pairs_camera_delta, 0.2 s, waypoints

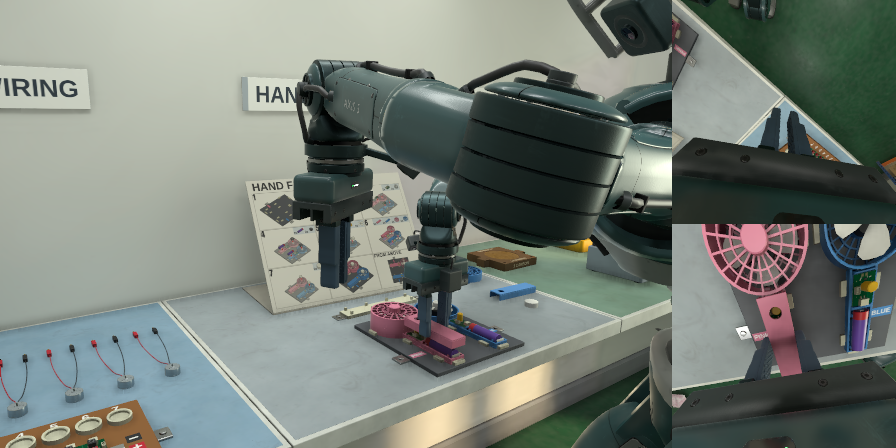R 172 180 915, -1 98 20, 83 -11 54, 31. L -2 59 606, -1 98 21, -45 18 -87, 12. Base. Camera 417, 1 -98 -21

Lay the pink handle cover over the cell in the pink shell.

R: position x=+0 y=+16 z=+3 rotation rx=+0.0 ry=+0.3 rz=-0.1 grip=-4 | L: position x=+0 y=+0 z=+1 | base forward=+1 left=+0 turn_left=+0.0
